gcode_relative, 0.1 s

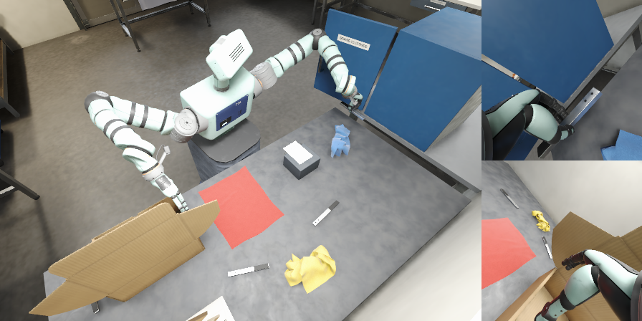R 358 -429 226, 0 0 -100, 100 0 0, 81, tips 13 -10 103, 18 89 104, 3 90 105. L 453 488 104, 0 0 -100, -20 -98 0, 11, tips 13 -28 104, 17 -51 105, 3 -52 105. Base. Camera 822 -480 925, -50 35 -79, 65 75 -7

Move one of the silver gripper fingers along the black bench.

T2 G91 G1 X-0.4 Y-10.9 Z6.2 A0.0 B0.0 C-1.6 S0.0
